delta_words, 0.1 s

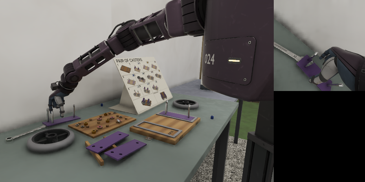R -338 261 766, -3 100 -4, -83 0 56, 41, tips 13 3 105, 12 76 105, 5 37 62, -8 33 56, -18 32 50. Base. Camera 307, 0 21 98, 100 -1 0

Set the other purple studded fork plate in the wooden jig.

R right 9 down 6 away 10 cw 6 tipright 1 open 1t500499500i500501500m500500500l500500499 B500500500
